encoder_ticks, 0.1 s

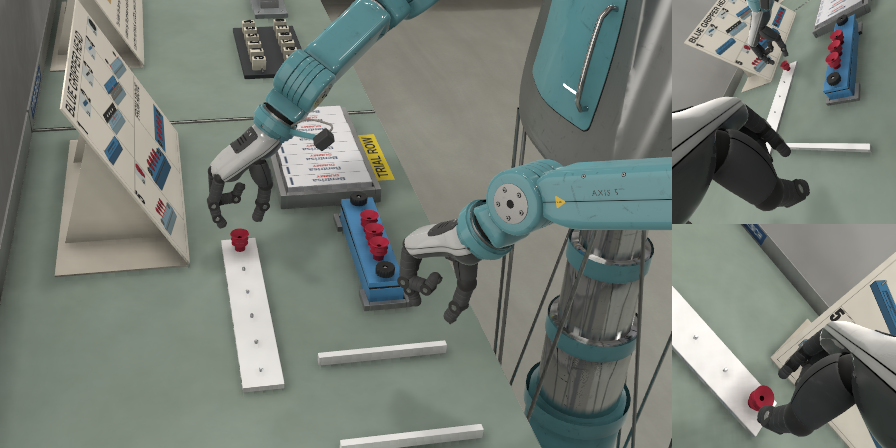R joints 50 16 -72 66 24 -51 51, 555 -83 66, -1 0 -100, 99 17 -1, 23, tips 15 20 124, 15 74 125, 6 43 74. L joints 58 72 -94 119 52 -28 13, 357 246 134, 0 0 -100, -68 74 0, 19, tips 15 -23 124, 15 -71 125, 6 -43 74. Torso joints 478. Base. Camera 645 1084 805, -17 -82 -54, -98 18 3
2616,2235,1229,2804,2318,1469,2623,23,15,20,124,15,74,125,6,43,74,2710,2864,979,3401,2645,1726,2198,19,15,-23,124,15,-71,125,6,-43,74,478,0,0,2048

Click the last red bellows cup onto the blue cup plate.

2612,2232,1228,2796,2311,1478,2624,23,15,20,124,15,73,125,6,43,74,2717,2867,970,3391,2676,1736,2162,19,14,-22,124,15,-70,125,6,-44,74,478,0,0,2048
